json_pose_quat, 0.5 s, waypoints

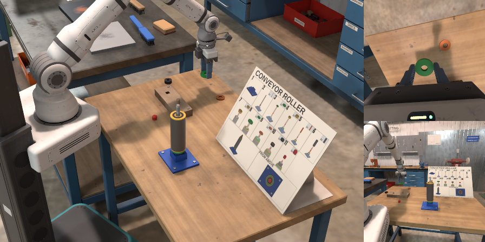R 655 -182 889, 0 0 -100, -47 -88 -1, 45. Camera -757 -1294 1943, 61 54 -59, 66 -75 0
{"arm": {"position": [0.655, -0.182, 0.889], "rotation": [0.002, -0.970, 0.244, -0.002], "gripper": 0.045}}

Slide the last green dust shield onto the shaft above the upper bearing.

{"arm": {"position": [0.500, -0.259, 0.979], "rotation": [0.001, -0.965, 0.262, 0.000], "gripper": 0.037}}
